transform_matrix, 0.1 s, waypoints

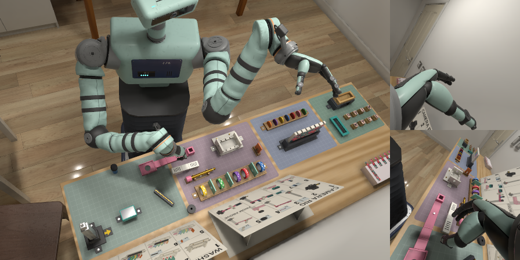R 402 43 121, -11 -23 -97, 6 97 -23, 45, tips 13 10 104, 18 68 105, 3 68 105. L 492 349 659, 99 -6 -12, -6 -100 -3, 81, tips 13 10 103, 18 -89 104, 3 -89 105. Base. Camera 854 -74 1172, -46 19 -87, 13 98 14
right matrix: -0.992 0.059 -0.109 0.402 0.083 0.971 -0.225 0.043 0.092 -0.233 -0.968 0.121; gripper: 0.045; thumb: 0.013 0.010 0.104; index: 0.018 0.068 0.105; middle: 0.003 0.068 0.105
left matrix: 0.122 -0.064 0.990 0.492 -0.040 -0.997 -0.060 0.349 0.992 -0.033 -0.125 0.659; gripper: 0.081; thumb: 0.013 0.010 0.103; index: 0.018 -0.089 0.104; middle: 0.003 -0.089 0.105
base: 0.000 0.000 0.000

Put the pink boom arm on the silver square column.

right matrix: -0.966 -0.107 -0.235 0.387 -0.070 0.984 -0.163 0.093 0.249 -0.142 -0.958 0.122; thumb: 0.012 0.009 0.104
left matrix: 0.122 -0.067 0.990 0.492 -0.038 -0.997 -0.062 0.349 0.992 -0.030 -0.124 0.659
base: 0.000 0.001 0.000
